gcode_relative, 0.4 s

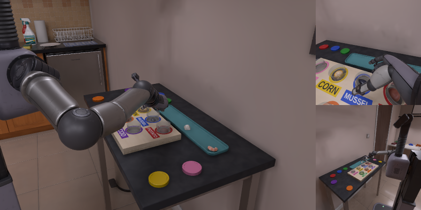R 457 -224 945, 19 69 -70, 93 -35 -9, 55, tips 13 -6 104, 12 85 105, 5 37 62, -8 34 55. Base. Camera -124 -900 1336, 61 69 -40, 74 -67 -2

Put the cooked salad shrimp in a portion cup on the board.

G91 G1 X1.9 Y-44.1 Z0.4 A-7.0 B2.2 C-12.5 S31.1
M100 (thumb) 0.9 11.1 -6.5
M100 (index) 0.6 -11.2 -5.2
